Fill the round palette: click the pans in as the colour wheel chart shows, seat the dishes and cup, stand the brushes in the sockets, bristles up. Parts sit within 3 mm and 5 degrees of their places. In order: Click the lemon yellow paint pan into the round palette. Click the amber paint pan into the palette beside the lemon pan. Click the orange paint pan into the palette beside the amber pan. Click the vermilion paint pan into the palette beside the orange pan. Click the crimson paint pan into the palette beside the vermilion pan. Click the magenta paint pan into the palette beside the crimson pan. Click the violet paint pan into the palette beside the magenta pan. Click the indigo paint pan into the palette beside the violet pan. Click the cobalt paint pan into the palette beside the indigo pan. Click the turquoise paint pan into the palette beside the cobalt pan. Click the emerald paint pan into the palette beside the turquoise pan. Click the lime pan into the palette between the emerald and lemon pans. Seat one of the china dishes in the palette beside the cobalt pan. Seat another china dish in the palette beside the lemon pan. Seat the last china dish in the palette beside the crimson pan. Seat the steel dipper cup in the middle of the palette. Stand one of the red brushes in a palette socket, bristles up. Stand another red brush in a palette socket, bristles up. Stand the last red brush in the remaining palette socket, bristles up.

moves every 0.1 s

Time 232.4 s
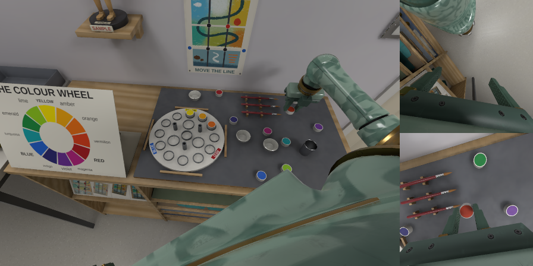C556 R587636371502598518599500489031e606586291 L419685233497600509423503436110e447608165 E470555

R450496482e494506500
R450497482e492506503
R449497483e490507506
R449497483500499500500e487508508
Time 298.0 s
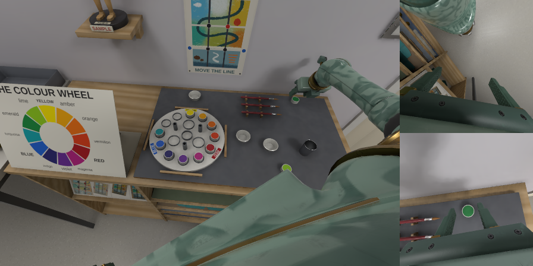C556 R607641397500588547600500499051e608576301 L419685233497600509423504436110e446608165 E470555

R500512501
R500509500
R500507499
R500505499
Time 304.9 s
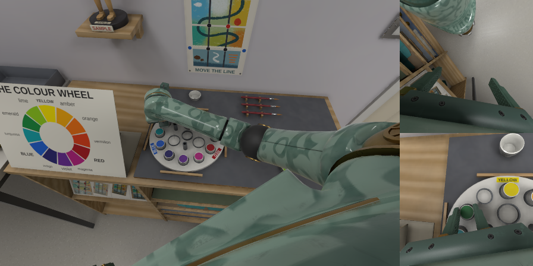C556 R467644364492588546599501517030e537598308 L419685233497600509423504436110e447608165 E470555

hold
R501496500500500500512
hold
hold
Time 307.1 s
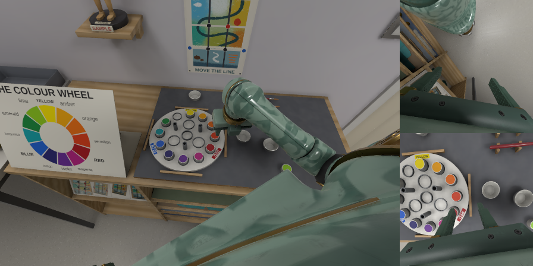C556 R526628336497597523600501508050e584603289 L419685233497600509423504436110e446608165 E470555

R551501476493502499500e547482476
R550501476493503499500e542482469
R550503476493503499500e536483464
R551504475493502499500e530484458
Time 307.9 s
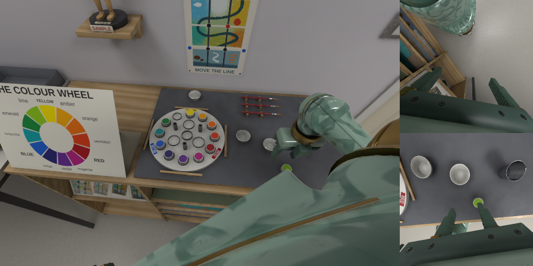C556 R568632315499600504600501501050e609591254 L419685233497600509423504436110e446608165 E470555

R524520488e491505474
R508519496e488509486
R501514499
R500508500
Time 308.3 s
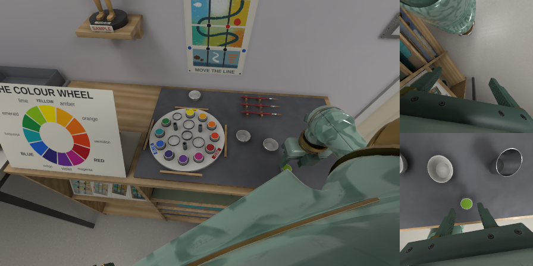C556 R574640312500600500600500500050e605594247 L419685233497600509423504436110e447608165 E470555

R500503500500500500500
hold
hold
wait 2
R501507500
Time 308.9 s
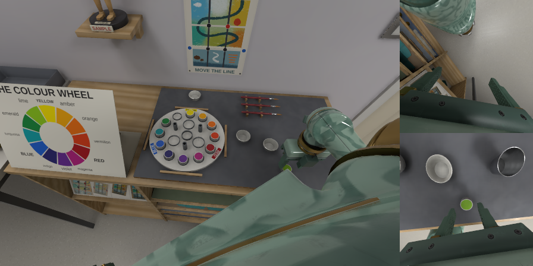C556 R574641313500600500600500500050e604595247 L419685233497600509423504436110e447608165 E470555

R501514501
R500514501
R499511500
R500508500
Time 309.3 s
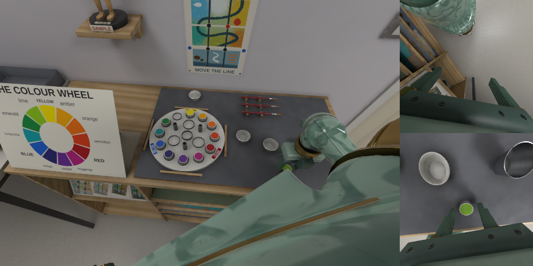C556 R575647313500600500600500500050e601597245 L419685233497600509423504436110e447608165 E470555

R500505500
R500502500e495503498
Re496503498
hold
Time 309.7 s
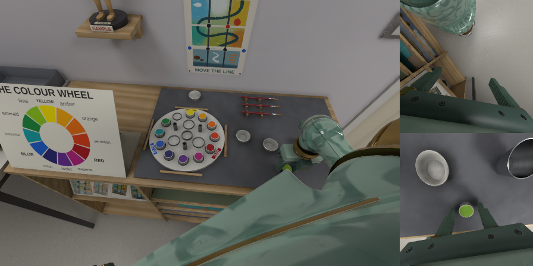C556 R575648313500600500600500500050e600598245 L419685233497600509423503436110e447608165 E470555

hold
hold
R500500500500500500460
R500500500500500500460
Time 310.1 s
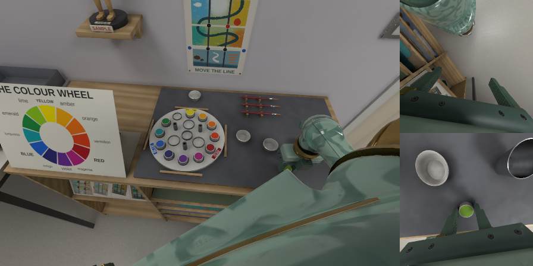C556 R575648313500600500600500500031e600598245 L419685233497600509423504436110e447608165 E470555

R500500500500500500464
hold
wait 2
R498488501
R494477504
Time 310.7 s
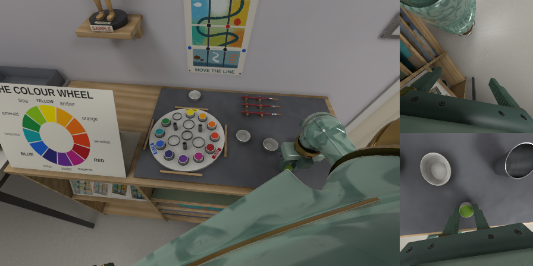C556 R574644313500600501600500500030e601597245 L419685233497600509423504436110e447608165 E470555

R480475512
R466477520500499500500e510497548
R460482525e504498557
R457486526499499501500e497498560
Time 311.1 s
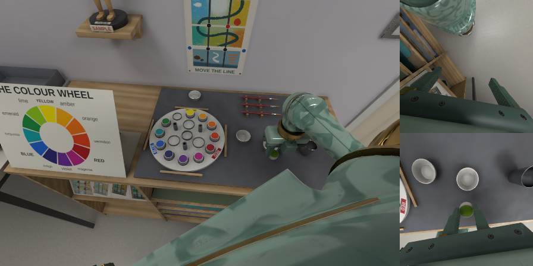C556 R559636322501600501600499501030e605595264 L419685233497600509423503436110e447608165 E470555

R456489526e488499558
R455491527500499501500e480501554
R455493527e473503549
R455494527500499501500e467504543
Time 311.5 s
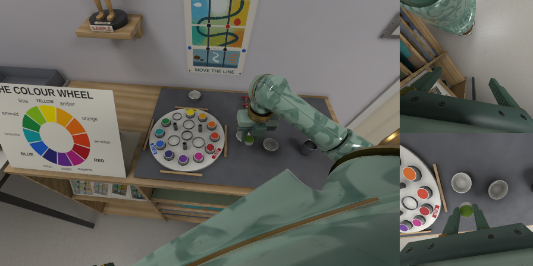C556 R540632334501600500600499502030e597595289 L419685233497600509423503436110e447608165 E470555

R454495527e465501541
R453496528501499502500e463498538
R454497528e459500531
R454497527501499501500e453503524
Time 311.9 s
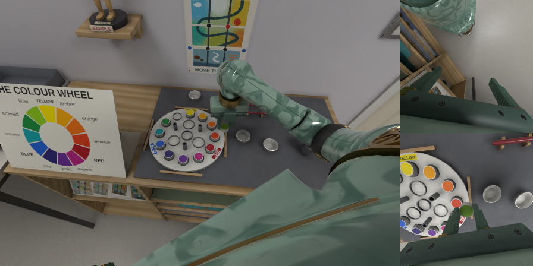C556 R520631346500600500600500503030e580595306 L419685233497600509423503436110e447608165 E470555

R454498526e449503519
R453499527501499501500e447501516
R453500527e446498513
R454501526501499501500e447494511
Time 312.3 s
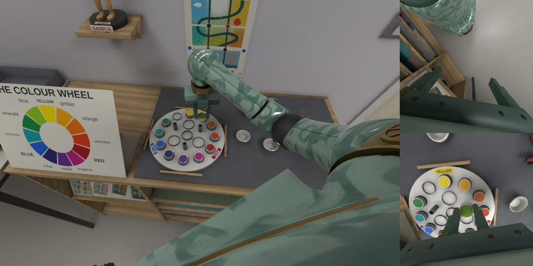C556 R500631359500600499600500504030e557595314 L419685233497600509423503436110e447608165 E470555

R454502526501498501500e448489511
R454504526
R457508525501499500500
R463511521
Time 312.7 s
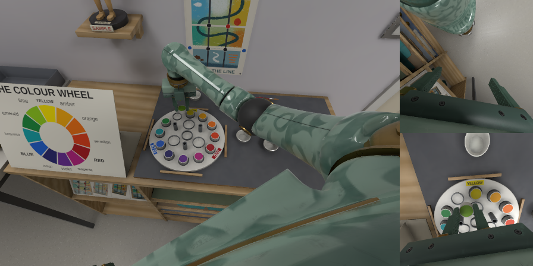C556 R482634370501600499600499506030e535587319 L419685233497600509423503436110e447608165 E470555

R478514512502499501500
R492516504
R499513500
R500507499
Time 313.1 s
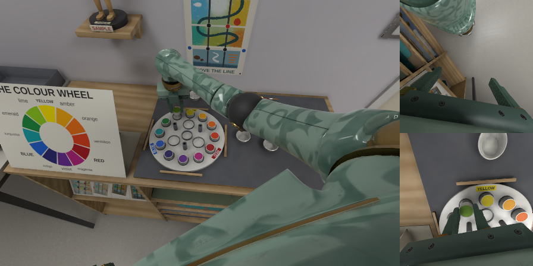C556 R478640372500600500600500506030e528583320 L419685233497600509423503436110e446608165 E470555

R500503499
R500501500
R500500500
hold
hold
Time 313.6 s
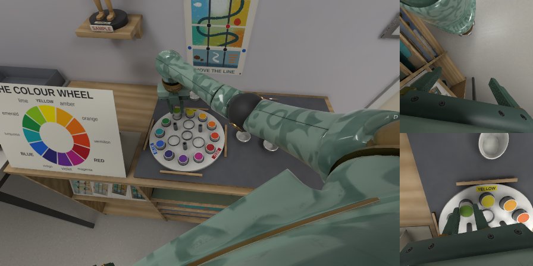C556 R478640372500600500600500506030e528583320 L419685233497600509423503436110e447608165 E470555

R499505498
R499510497
R499510498
R500508499
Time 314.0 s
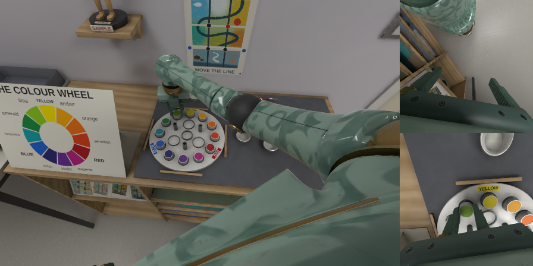C556 R478644371500600500600500506030e528584319 L419685233497600509423503436110e447608165 E470555

R500507500
R500508500
R500511500
R500513500
